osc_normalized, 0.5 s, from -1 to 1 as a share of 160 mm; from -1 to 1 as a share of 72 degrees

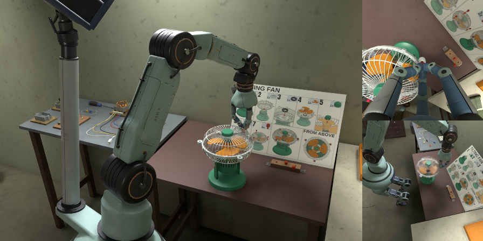R 488 -55 194, 0 0 -100, 46 -89 0, 0, tips 0 -4 146, 4 4 147, -6 3 146. Base. Camera -505 -633 797, 66 60 -45, 65 -76 -5

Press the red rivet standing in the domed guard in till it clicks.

[-0.001, 0.003, 0.106, 0.000, 0.000, 0.000, 0.98, 0.000, -0.269, 0.156, 0.287, 0.164, 0.248, -0.275, 0.152, 0.234, 0.000, 0.000, 0.000]
